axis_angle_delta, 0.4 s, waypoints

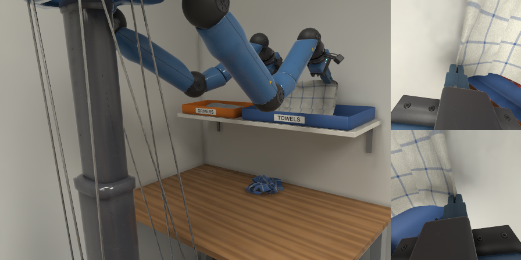R 771 -214 510, 71 0 -70, 70 0 71, 2. L 771 -2 510, 70 1 -71, -71 0 -70, 2. Camera -565 -806 623, 69 69 -20, 70 -71 -5

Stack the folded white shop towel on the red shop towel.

right position: 4.2 0.0 -2.6; rotation: 0.08 1.00 -0.01 2.8; gripper: 0.2
left position: 4.3 0.0 -2.6; rotation: -0.13 0.99 0.02 2.7; gripper: 0.0
